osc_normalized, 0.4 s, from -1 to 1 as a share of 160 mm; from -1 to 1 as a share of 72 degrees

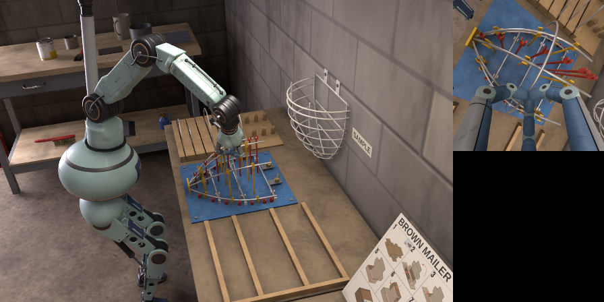R 421 -301 981, 7 39 -92, 100 1 8, 1, tips 0 -9 132, 7 5 132, -6 5 133. Base. Camera 180 -1699 1871, 13 84 -53, 98 -20 -7

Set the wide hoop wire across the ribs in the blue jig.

[0.009, 0.009, -0.133, -0.013, 0.016, -0.012, 1.00, 0.000, 0.000, 0.000, 0.000, 0.000, 0.000, 0.000, 0.000, 0.000, 0.000, 0.000, 0.000]
